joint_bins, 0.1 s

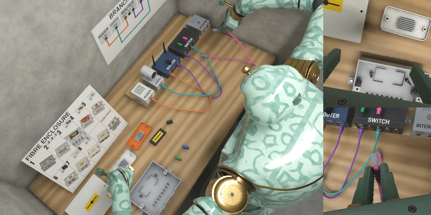R joints -22 97 12 105 111 -52 6, 459 -456 228, 47 20 -86, 38 -92 -1, 12. L joints 106 77 -123 117 -128 69 -153, 417 384 158, 27 0 -96, 0 -100 0, 110. Torso joints 424. Base. Camera 40 400 1303, 34 -30 -89, -81 -58 -11

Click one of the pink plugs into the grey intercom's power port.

104 142 136 112 136 147 128 0 128 128 128 128 128 128 128 255 128 128 128 128
